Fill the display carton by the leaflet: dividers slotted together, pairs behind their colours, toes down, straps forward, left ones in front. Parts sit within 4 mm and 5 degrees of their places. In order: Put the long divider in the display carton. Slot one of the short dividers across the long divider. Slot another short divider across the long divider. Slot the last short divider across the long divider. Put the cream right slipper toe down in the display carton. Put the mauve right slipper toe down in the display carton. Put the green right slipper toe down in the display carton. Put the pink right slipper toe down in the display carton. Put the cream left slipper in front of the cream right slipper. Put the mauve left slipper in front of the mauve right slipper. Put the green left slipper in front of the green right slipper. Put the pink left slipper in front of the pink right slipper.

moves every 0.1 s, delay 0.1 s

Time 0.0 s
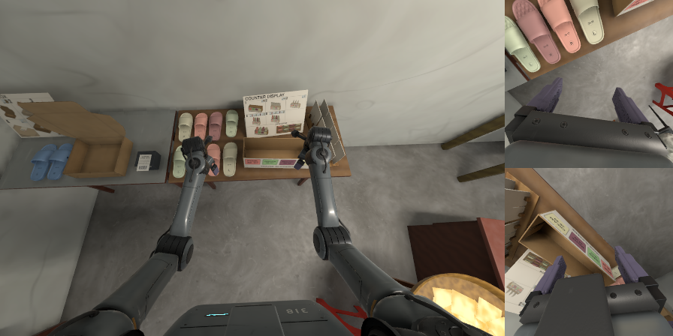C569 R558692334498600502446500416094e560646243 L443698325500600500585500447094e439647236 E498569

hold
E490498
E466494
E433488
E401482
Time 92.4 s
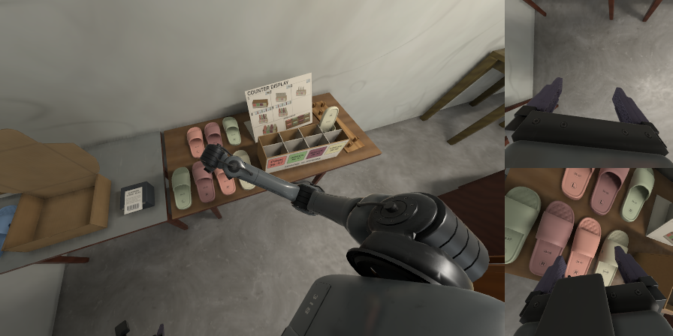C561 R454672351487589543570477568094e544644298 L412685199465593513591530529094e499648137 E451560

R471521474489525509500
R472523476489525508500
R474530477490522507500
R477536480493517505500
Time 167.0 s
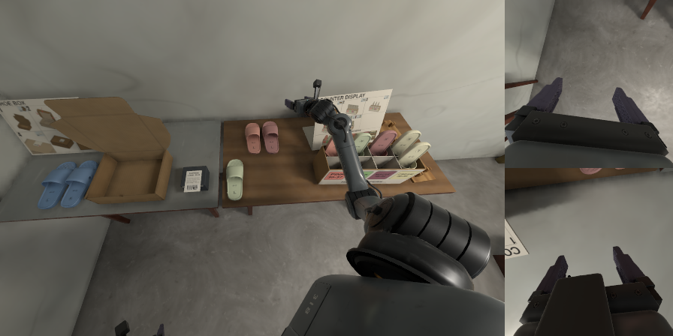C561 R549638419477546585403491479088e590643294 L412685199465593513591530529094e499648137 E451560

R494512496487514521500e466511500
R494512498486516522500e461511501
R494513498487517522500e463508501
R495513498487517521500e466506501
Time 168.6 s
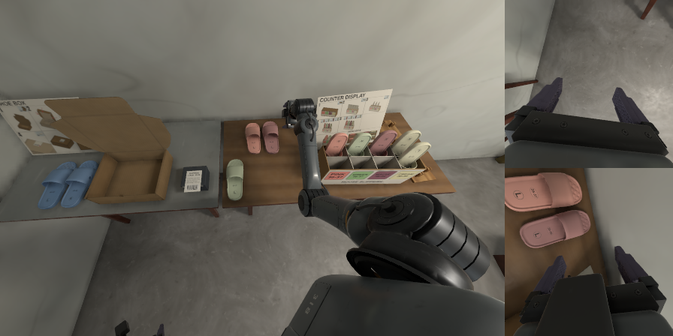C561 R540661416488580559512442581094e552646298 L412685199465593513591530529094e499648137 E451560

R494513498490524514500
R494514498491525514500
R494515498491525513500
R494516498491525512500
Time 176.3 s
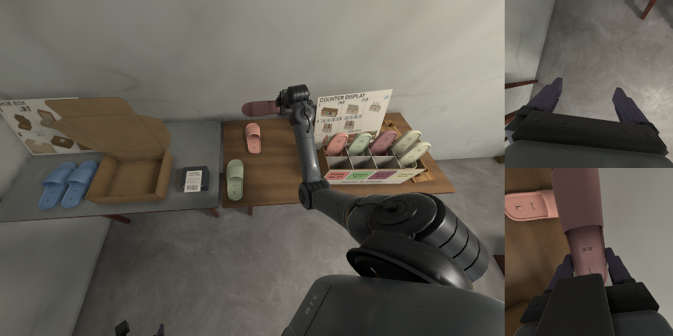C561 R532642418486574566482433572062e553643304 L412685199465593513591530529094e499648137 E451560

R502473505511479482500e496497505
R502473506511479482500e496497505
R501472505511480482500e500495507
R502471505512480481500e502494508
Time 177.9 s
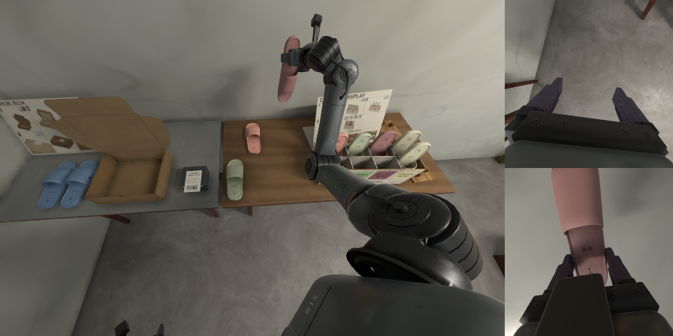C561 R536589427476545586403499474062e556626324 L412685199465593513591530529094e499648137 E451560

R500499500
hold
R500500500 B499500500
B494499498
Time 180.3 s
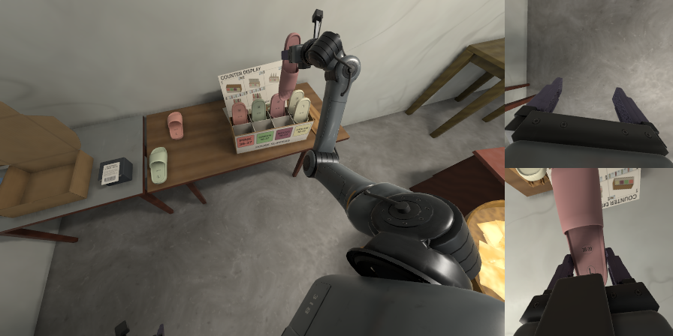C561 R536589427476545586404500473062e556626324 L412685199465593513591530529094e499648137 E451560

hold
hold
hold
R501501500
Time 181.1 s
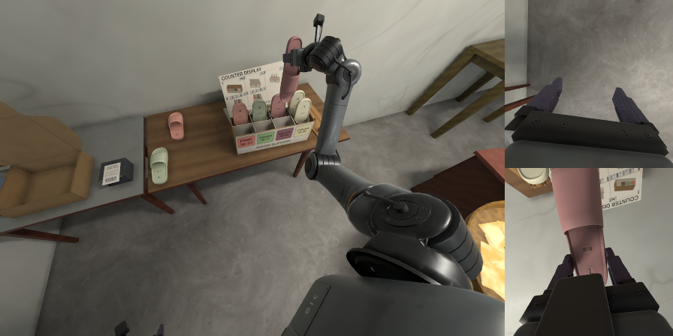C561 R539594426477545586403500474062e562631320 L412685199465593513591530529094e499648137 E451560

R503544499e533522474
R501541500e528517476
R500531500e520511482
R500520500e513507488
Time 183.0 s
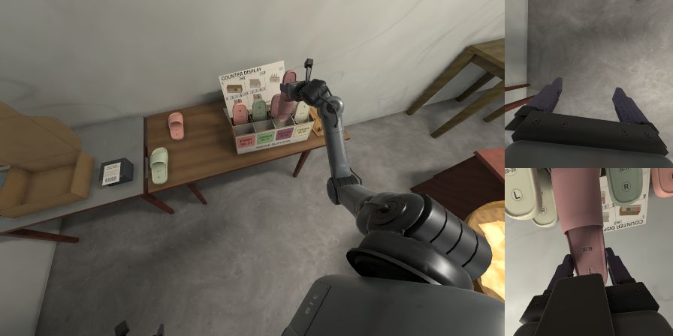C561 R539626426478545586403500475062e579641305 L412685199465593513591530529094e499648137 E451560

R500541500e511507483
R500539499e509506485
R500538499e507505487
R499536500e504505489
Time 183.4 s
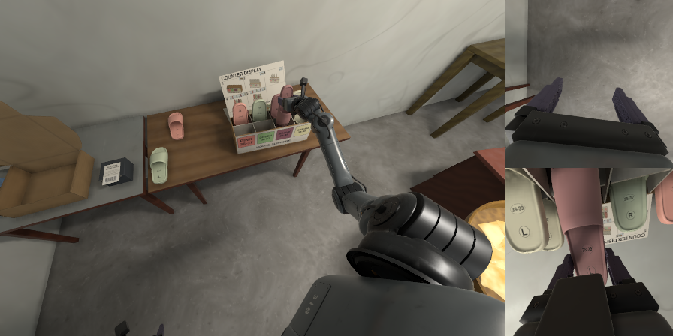C561 R539643426478545586403500475062e583643298 L412685199465593513591530529094e499648137 E451560

R500535500e507502492
R500534500e514498496
R501526500e511497498
R501519500
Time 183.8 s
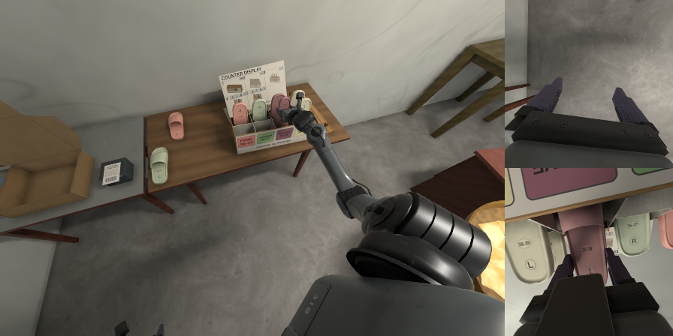C561 R539657426478545586403500475062e587643296 L412685199465593513591530529094e499648137 E451560

R499514500
R499512500
R500506500
hold
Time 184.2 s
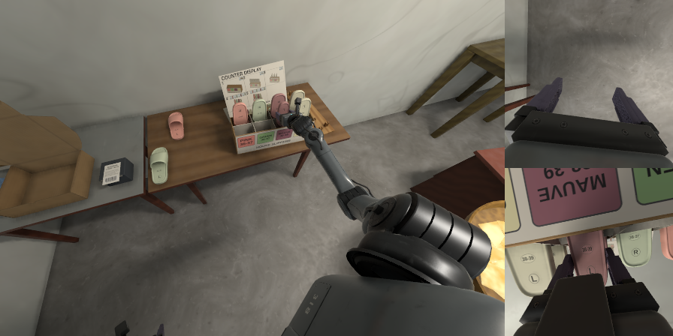C561 R539662426478545586403500475062e587643296 L412685199465593513591530529094e499648137 E451560

hold
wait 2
R500500501501500500526
hold
hold
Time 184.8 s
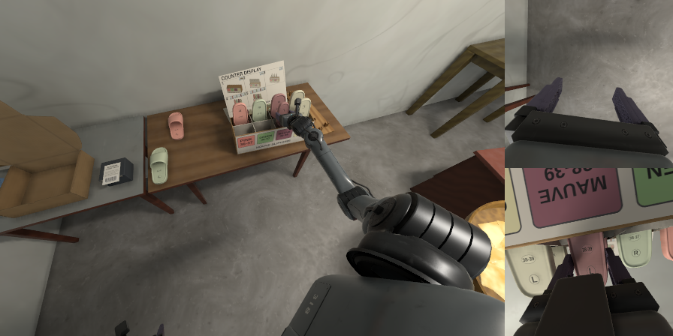C561 R539662426478545587403500475062e587643295 L412685199465593513591530529094e499648137 E451560

hold
hold
hold
hold
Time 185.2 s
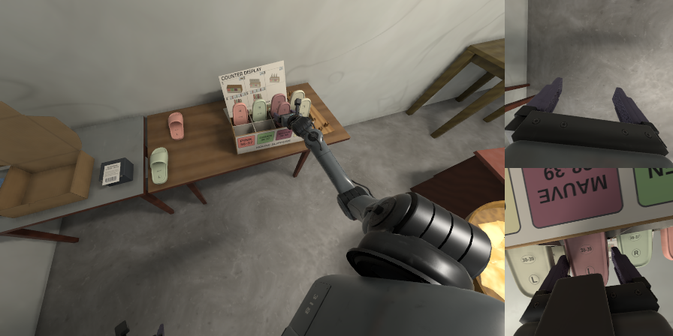C561 R539662426478545587403500475088e587643295 L412685199465593513591530529094e499648137 E451560

hold
R501496495
R504490485
R505482478
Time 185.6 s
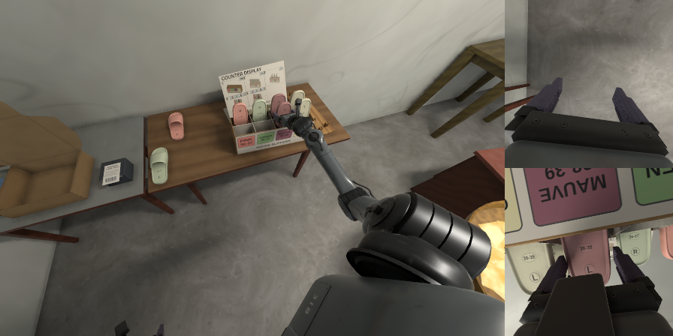C561 R540660423478545587403500475088e589644293 L412685199465593513591530529094e499648137 E451560

R506474477e509503485
R505464483e505501492
R502455492e501498504
R500456498e497497512
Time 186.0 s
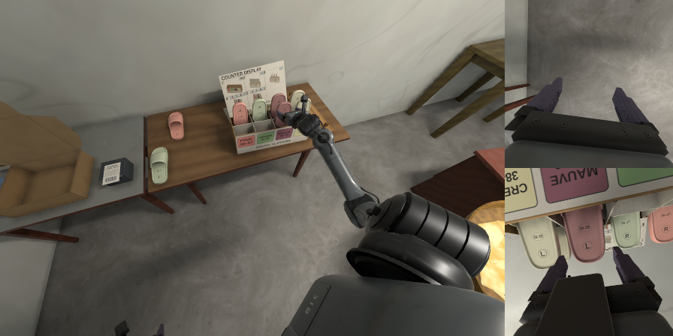C561 R542645415478545587403500475088e592644290 L412685199465593513591530529094e499648137 E451560

R500467501e495497512
R500481501
R500492500
hold
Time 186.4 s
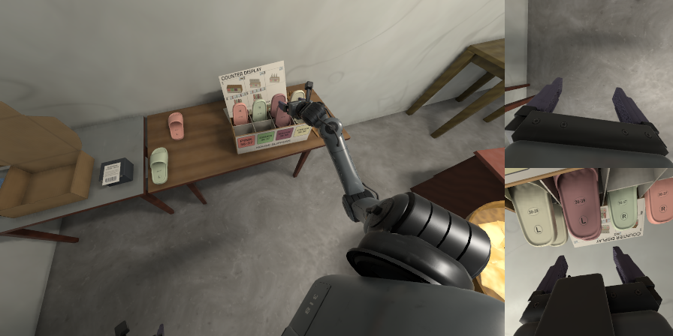C561 R542635415478545587403500475088e591643293 L412685199465593513591530529094e499648137 E451560

hold
B501500500
B506502500
B515507500
B527512500
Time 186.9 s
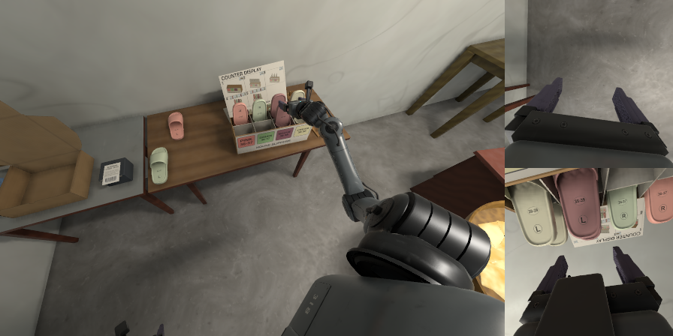C561 R542635415478545587403500475088e589643294 L413685199465593513591530529094e497648137 E451560

B537516499
B545519499
B551522499
B556524499
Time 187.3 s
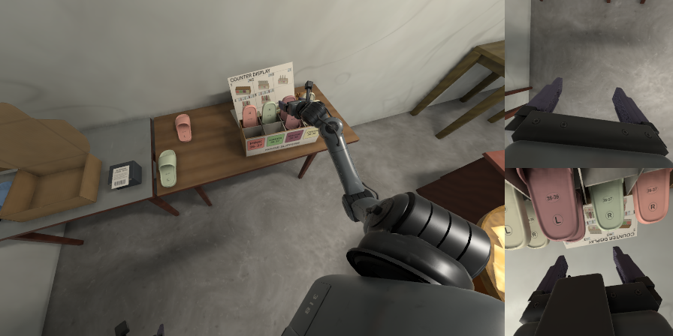C561 R542635415478545587403500475088e587643294 L412685199465593513591530529094e496648138 E451560

B559526499
B559526500
B557525500
B552523499
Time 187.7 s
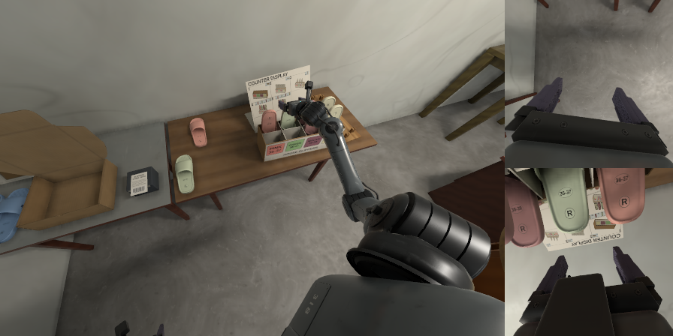C561 R541635416478545587403500475088e587643294 L412685199465593513591530529094e496648138 E451560

B546520499
B539517499
B530513500
B520508500
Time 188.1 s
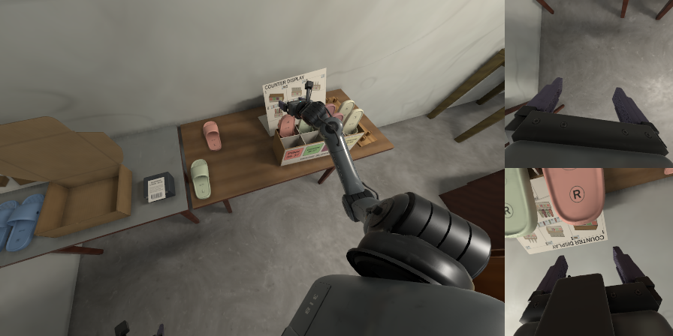C561 R541635416478545587403500475088e589643294 L412685199465593513591530529094e498648137 E451560

B509503500
hold
hold
hold
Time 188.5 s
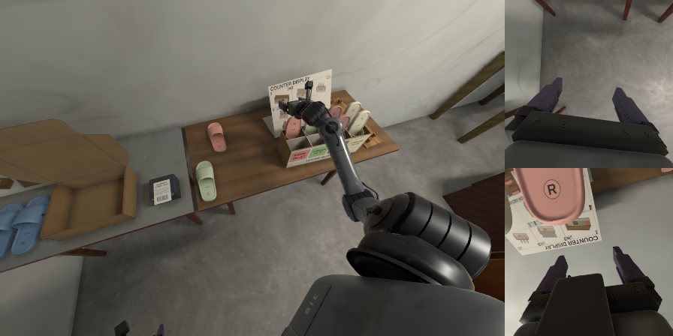C561 R542635416478545587403500475088e591643293 L412685199465593513591530529094e499648137 E451560

hold
hold
hold
R495501494496504506506
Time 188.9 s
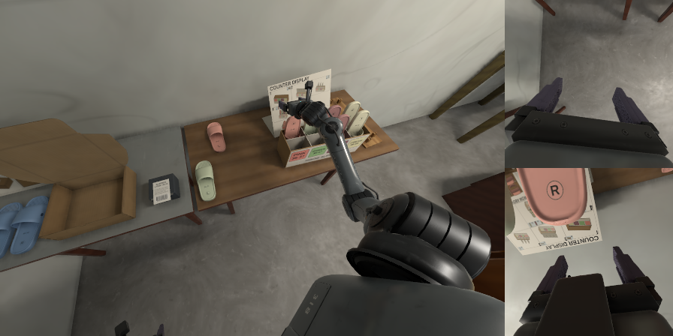C561 R542635416478545587403500475088e591643293 L412685199465593513591530529094e499648137 E451560

R488502488492508512500
R479503482489511517500
R473504479488513520500e459514491
R471506478487515522500
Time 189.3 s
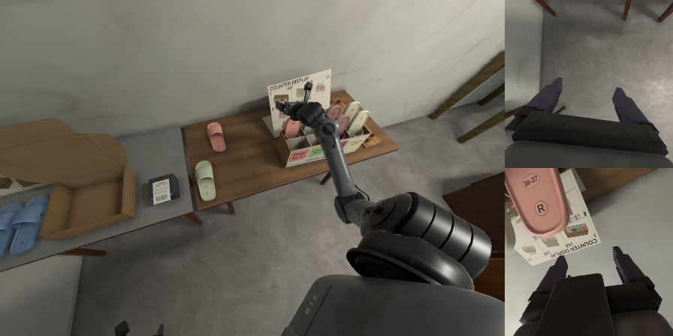C561 R535636410479551583403478489090e577648290 L412685199465593513591530529094e499648137 E451560

R471507478486516522500
R472507479486517521500
R472508480487517520500
R472509480487518520500
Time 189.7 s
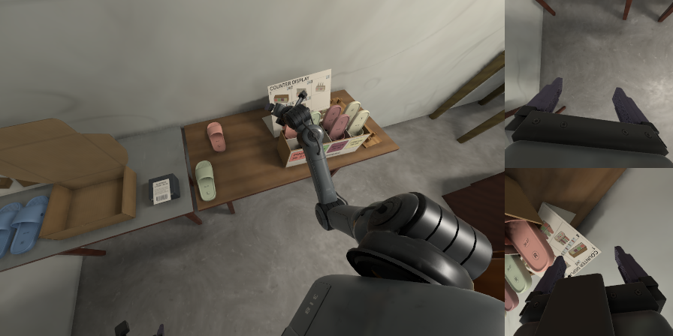C561 R522639400480561577417448520094e567651288 L412685199465593513591530529094e499648137 E451560

R473510479487519519500
R473510479487519519500
R474511480487519518500
R473512480487520518500
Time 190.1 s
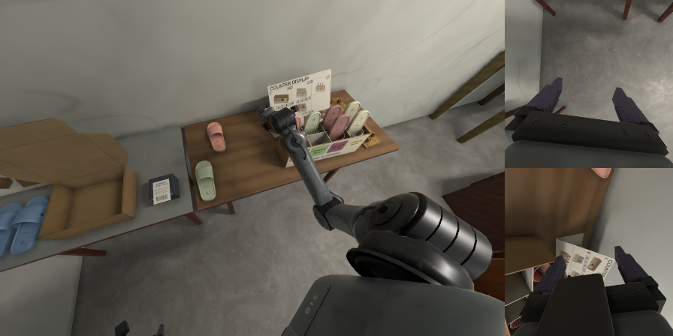C561 R510644391482570569445435552094e566650290 L412685199465593513591530529094e499648137 E451560

R473512479487521517500
R473512479488522516500
R473512479488522516500
R472513478488523516500
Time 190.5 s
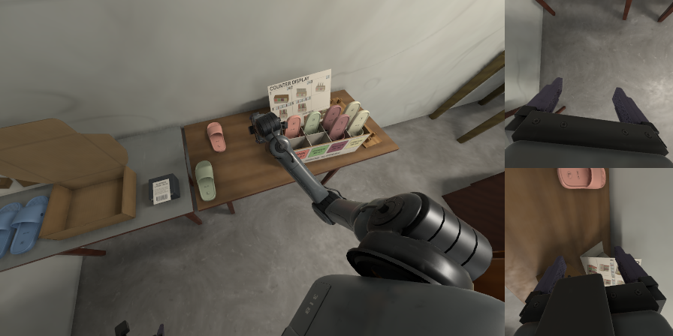C561 R499649382484578561483437576094e566648296 L412685199465593513591530529094e499648137 E451560

R470514477488523515500
R470515477488523514500
R469515476488524513500
R467516474488525513500
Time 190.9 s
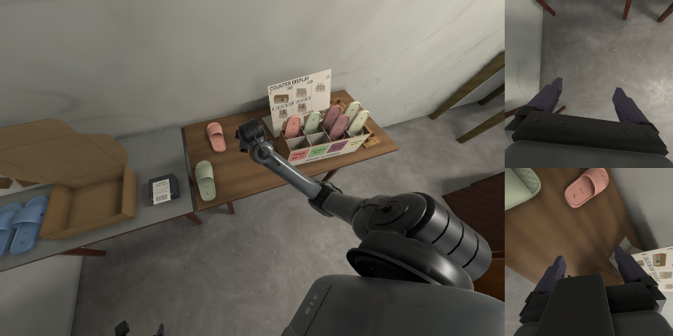C561 R486656371486585551525453585094e561645301 L412685199465593513591530529094e499648137 E451560

R466517473489525512500
R464519472489525511500
R461520470489526511500
R458523468490526511500
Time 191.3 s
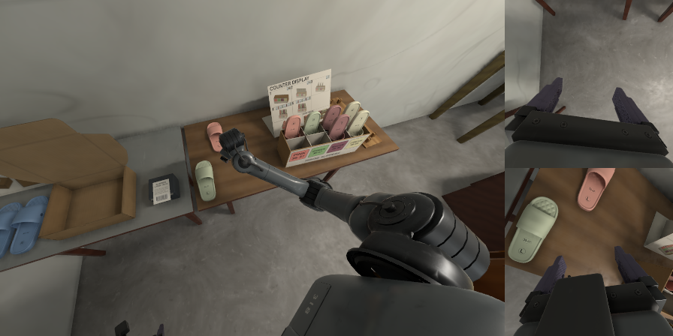C561 R470664359488590541563475573094e549643302 L412685199465593513591530529094e499648137 E451560

R456526467490525510500
R456530466491524508500
R457533467492521507500
R463537472494517505500e459498468
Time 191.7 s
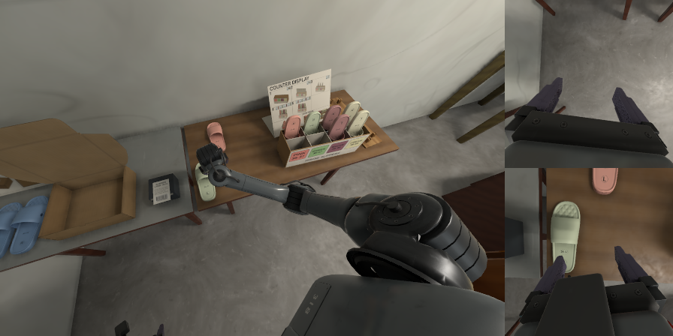C561 R451676345490594533589494546094e532642294 L412685199465593513591530529094e499648136 E451560

R470540477496513503500
R481535485499507502500
R491527492
R498515498
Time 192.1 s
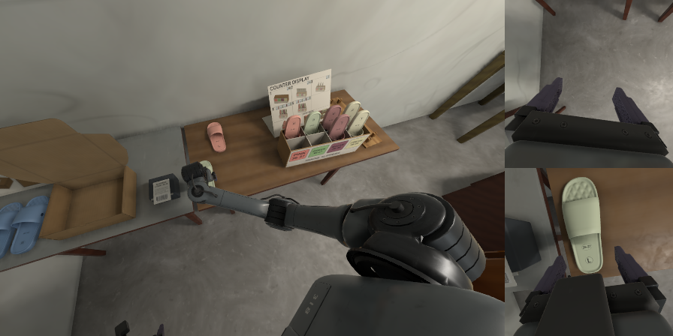C561 R439692336491595530595500531094e521642283 L412685199465593513591530529094e499648137 E451560

hold
hold
hold
hold
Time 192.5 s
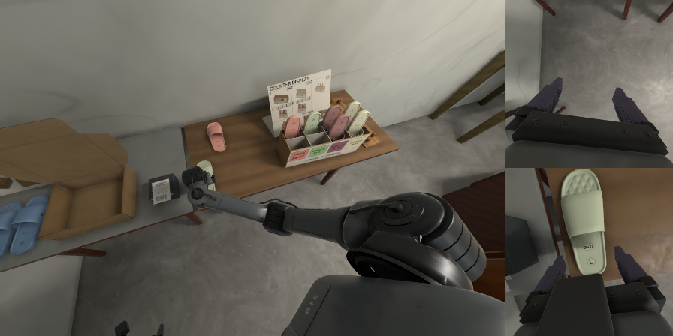C561 R439694336490595530595500531094e521642282 L412685199465593513591530529094e499648137 E451560

hold
hold
hold
R501500500
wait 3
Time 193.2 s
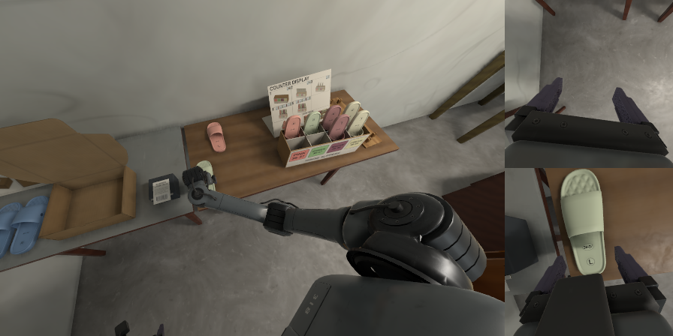C561 R439694336490595530595500531094e521642282 L412685199465593513591530529094e499648137 E451560

R500512500
R500523500
R500527499499500500500
R499526500
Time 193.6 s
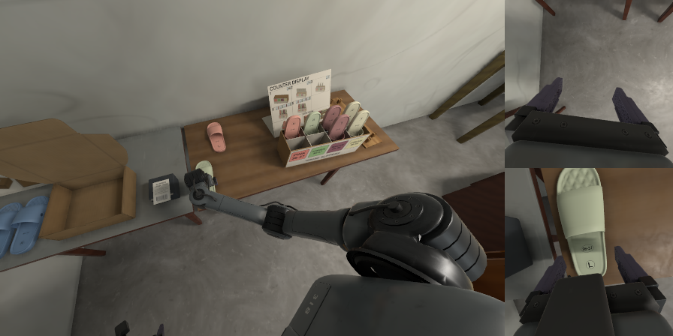C561 R439702336491595529595500531094e519642278 L412685199465593513591530529094e499648137 E451560

R499523500
R500518500
R500510499
R500503500
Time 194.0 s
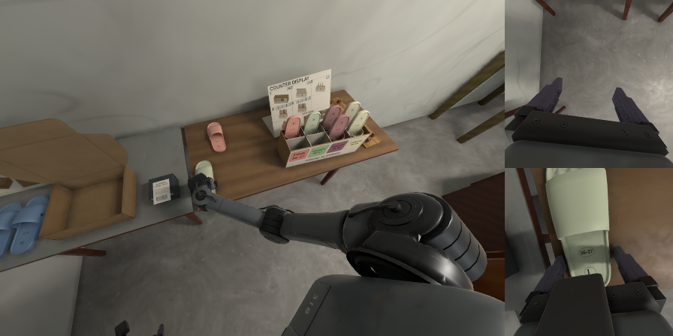C561 R439710336491595529595500531094e518642276 L412685199465593513591530529094e499648137 E451560

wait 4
R500500500500500500462
hold
hold
hold
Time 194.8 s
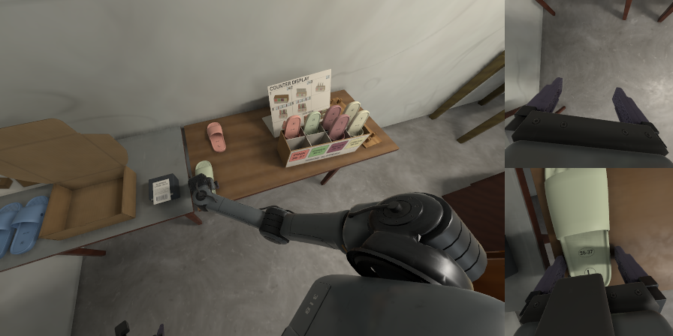C561 R439710336490595529595500531094e518642276 L412685199465593513591530529094e499648137 E451560

hold
hold
hold
hold
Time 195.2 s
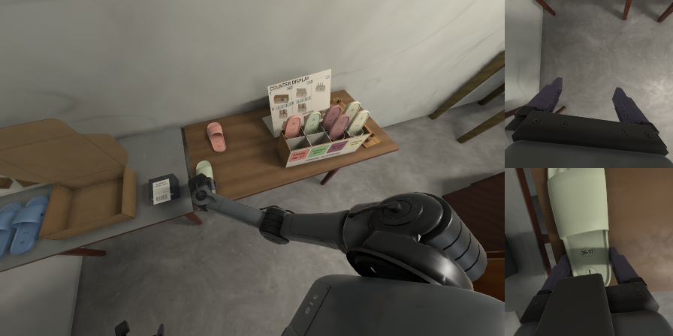C561 R439710336490595529595500531070e518642276 L412685199465593513591530529094e499648137 E451560

R500500500
hold
R500494499
R501485497
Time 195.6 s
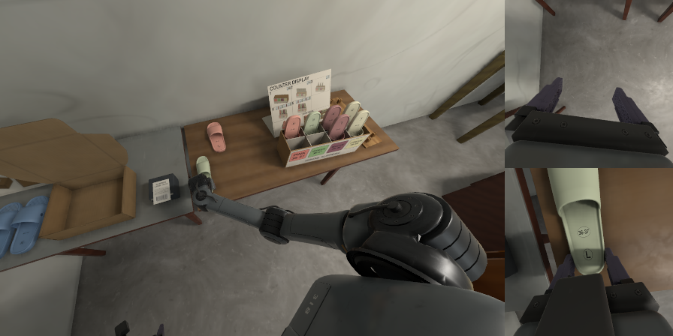C561 R439710336491595529595500531058e518642276 L412685199465593513591530529094e499648137 E451560

R502475495
R502468495
R501468496
R501474497
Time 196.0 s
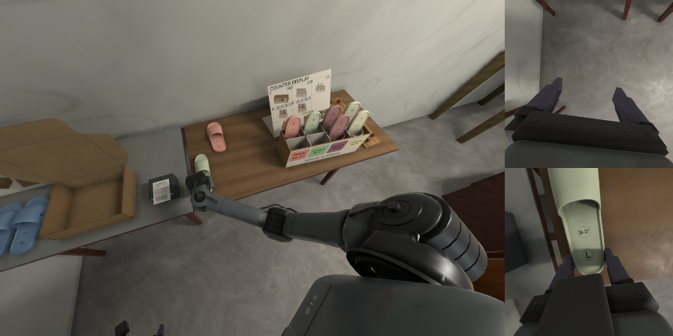C561 R440698334490595529595500531058e521643280 L412685199465593513591530529094e499648137 E451560

R500483498
R500493499
hold
hold
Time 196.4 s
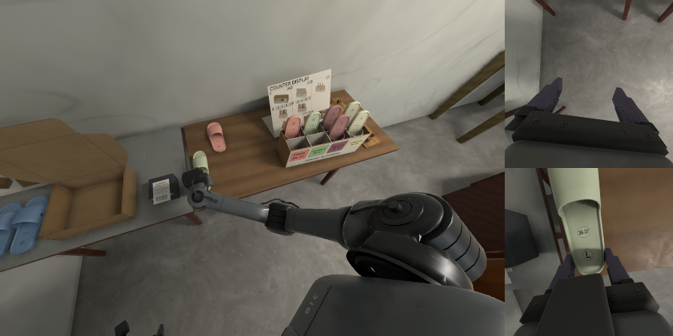C561 R440692333490595529595500531059e522643282 L412685199465593513591530529094e499648137 E451560

hold
R500500500 B496501500
B486503500
B472505499
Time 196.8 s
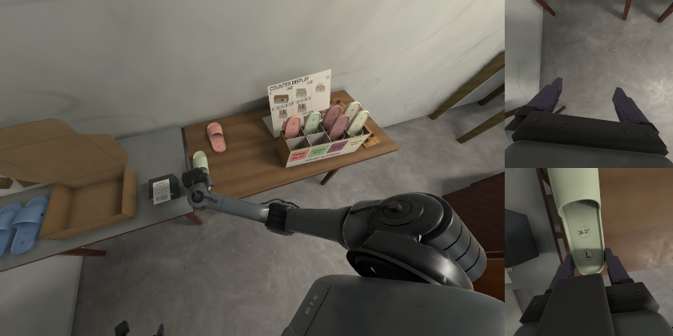C561 R440692333490595529595500531058e522643282 L412685200465593513591530529094e499648136 E451560

B459508499
B449510499
B444512499
B443512499
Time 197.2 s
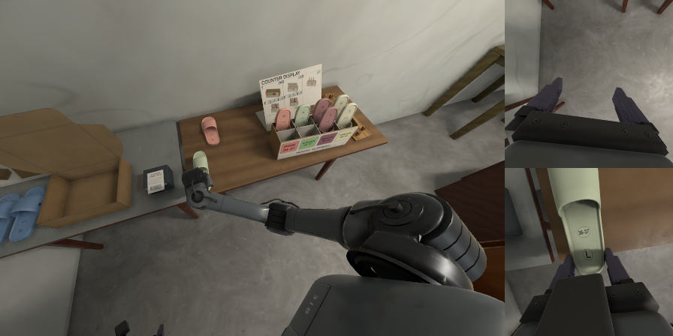C561 R440692333491595529595500531058e522643282 L412685199465593513591530529094e499648137 E451560

B446511499
B453509499
B463507499
B477505499
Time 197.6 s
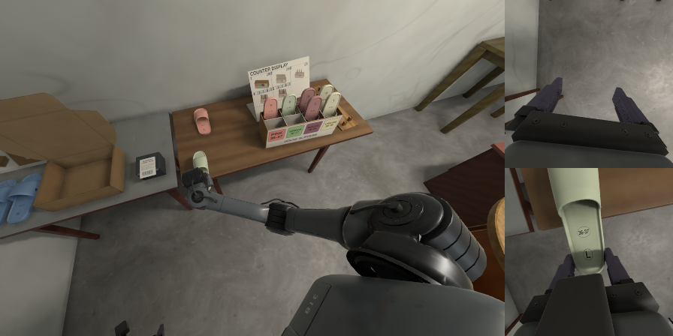C561 R440692332491595529595500531058e522643282 L412685199465593513591530529094e499648137 E451560

B491502499
hold
hold
hold
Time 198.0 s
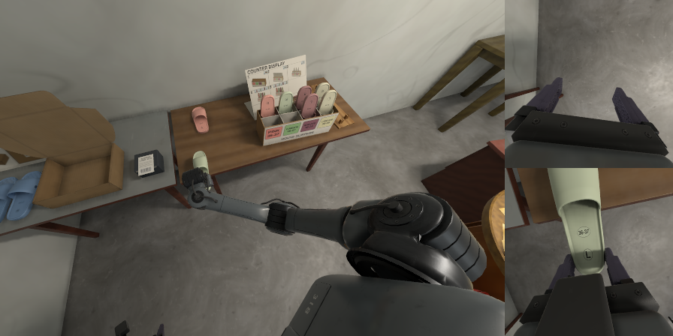C561 R440692333490595529595500531058e522643282 L412685200465593513591530529094e499648137 E451560

hold
hold
hold
hold
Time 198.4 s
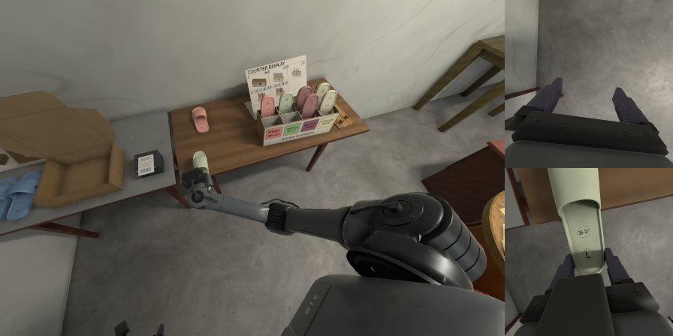C561 R440692333490595529595500531058e522643282 L412685199465593513591530529094e499648137 E451560

hold
R508492508502498500500
R517484518504496500500
R529476529507494499500
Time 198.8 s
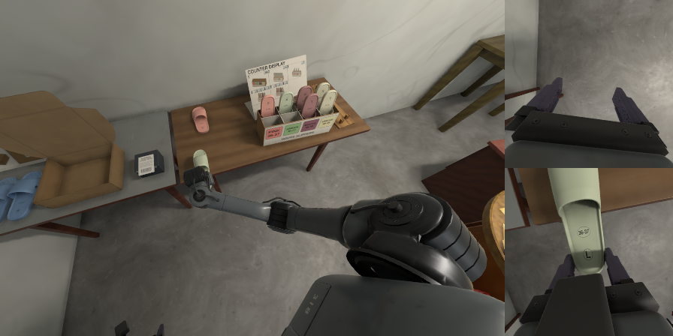C561 R444689336490594531594499534058e526644286 L412685199465593513591530529094e499648137 E451560

R536470535508491498500
R539467538509488497500
R540467537510486496500
R540466537511483494500
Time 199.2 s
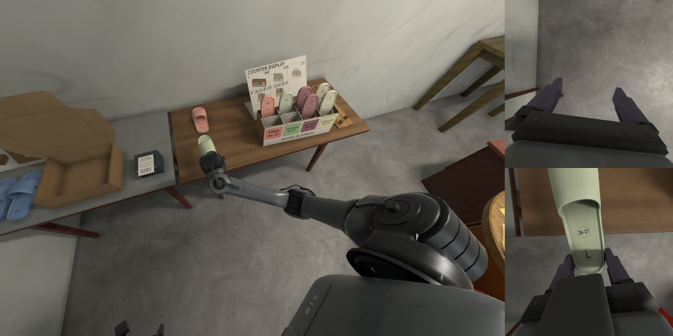C561 R460675352487590542586490549059e544645298 L412685199465593513591530529094e499648137 E451560

R540466538512482492500
R540466538513480491500
R539467537513478489500
R538469535513478487500
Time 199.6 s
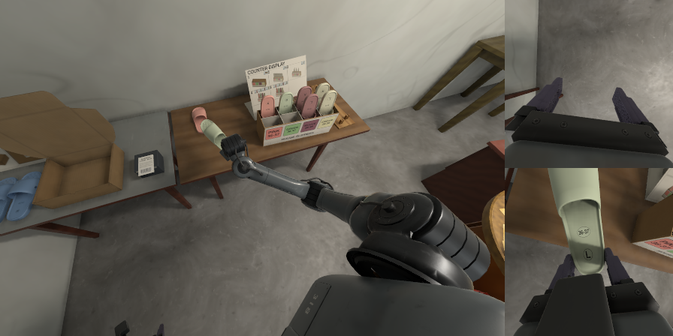C561 R478660369484583553564468569059e559644302 L412685199465593513591530529094e499648137 E451560

R535470534513478486500
R533471532513478485500
R532473530513478484500
R530475528513478484500
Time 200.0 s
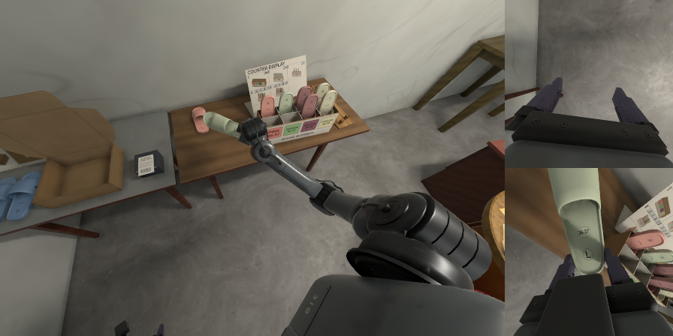C561 R493647383482576563528443577059e565646299 L412685199465593513591530529094e499648137 E451560

R529476527513479483500
R527477526513480482500
R527477526513480482500
R526478525512481481500
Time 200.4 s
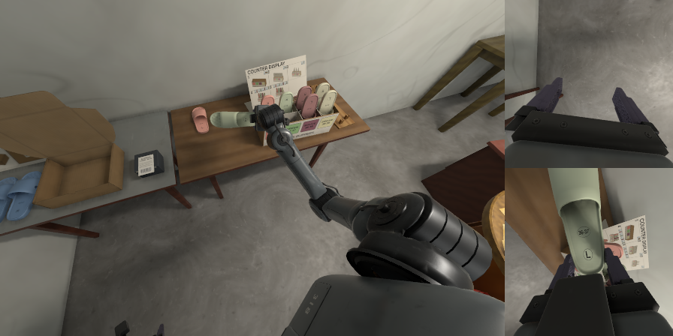C561 R505637394480568571486427567059e562648295 L412685199465593513591530529094e499648137 E451560

R525480523512482481500
R526480523512482480500
R525480523512482479500
R525481523512482479500e487496506
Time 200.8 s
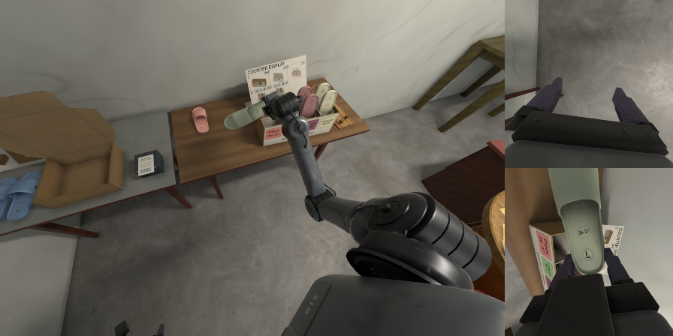C561 R517628405479561576447428544059e559647296 L412685199465593513591530529094e499648137 E451560

R525481523512483479500e487495508
R524483522512483479500e494494512
R524483522512484478500e502492516
R525484522512485478500e508490517
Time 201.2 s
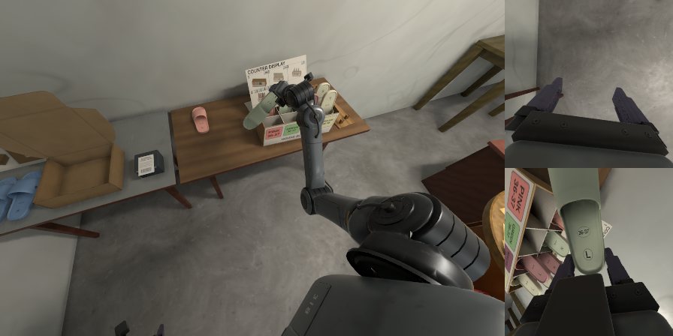C561 R527620415478554581417445514059e556645301 L412685199465593513591530529094e499648137 E451560

R525484522511485478500e514489518
R525487523511485477500e521488519
R526488524511486477500e528487518
R529490525511487477500e534486517
